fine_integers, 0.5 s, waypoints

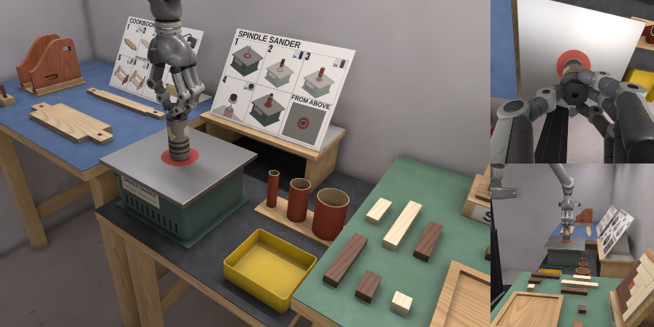R 610 80 1037, 0 0 -100, 28 -96 0, 33, tips 0 -25 174, 30 17 175, 0 32 178, -30 18 175. Camera 129 -654 1399, 60 60 -53, 71 -70 3
60960,8031,103672,31052,4504,-44,3345,0,-2482,17447,3034,1698,17503,0,3193,17818,-3034,1792,17524

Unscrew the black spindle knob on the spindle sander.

60945,7711,103765,24210,19982,-21,1946,0,-2083,17326,3034,2101,17633,0,2250,17667,-3034,2316,17695
